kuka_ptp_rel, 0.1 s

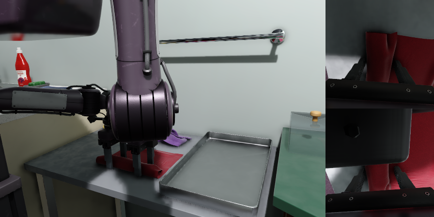R joints -8 5 -31 91 -6 -83 -51, 344 -51 735, -2 0 -100, 100 -3 -2, 66. L joints -8 5 -30 92 -1 -83 -61, 348 61 734, -2 0 -100, 100 -3 -2, 66. Torso joints 811. Base. Camera -257 -432 1104, 86 44 -25, 44 -90 -4

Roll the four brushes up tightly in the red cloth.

R: PTP_REL {A1 0.08, A2 -0.04, A3 0.02, A4 -0.27, A5 -0.02, A6 0.17, A7 -0.01}
L: PTP_REL {A1 0.06, A2 -0.04, A3 0.01, A4 -0.18, A5 -0.02, A6 0.09, A7 0.00}
